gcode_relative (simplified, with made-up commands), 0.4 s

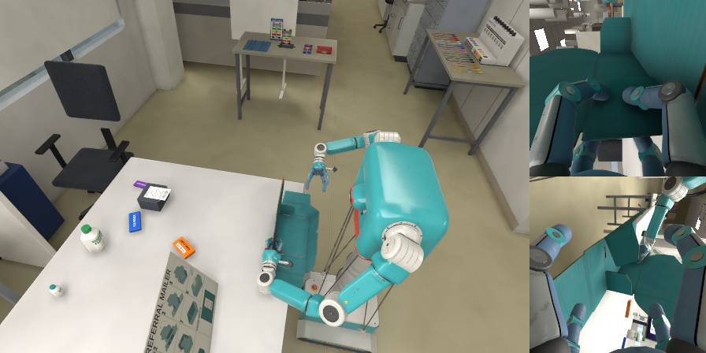R 282 -265 969, -1 95 -32, 71 23 67, 113, tips 0 -63 123, 63 0 123, 0 63 124, -63 0 123. L 448 91 931, 1 -100 -8, -69 5 -72, 10, tips 0 16 117, 18 0 120, 0 -8 117, -7 0 118. Base. Camera 379 832 2097, 12 -69 -71, -98 -19 2

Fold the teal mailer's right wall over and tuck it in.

T1 G91 G1 X-6.6 Y-31.4 Z-36.2 A0.4 B-0.2 C0.0 S125.7
T1 M100 (thumb) 0.0 -7.2 -0.1
T1 M100 (index) 7.6 0.0 -0.1
T1 M100 (middle) 0.0 6.9 0.0
T1 M100 (ring) -6.9 0.0 0.1
T2 G91 G1 X0.0 Y0.0 Z0.0 A0.0 B0.0 C0.0 S0.0
